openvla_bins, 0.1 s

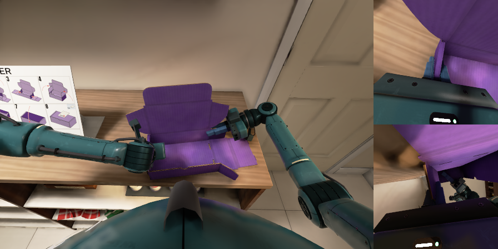R 84 27 619, -93 32 17, 13 73 -67, 3. L -128 90 595, -8 8 99, 99 -9 9, 10. Base. Head -1 48. Camera 526, 0 -67 -74

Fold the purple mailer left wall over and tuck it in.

128 128 128 129 128 129 0 128 124 123 128 128 129 0 128 128 128 128 128
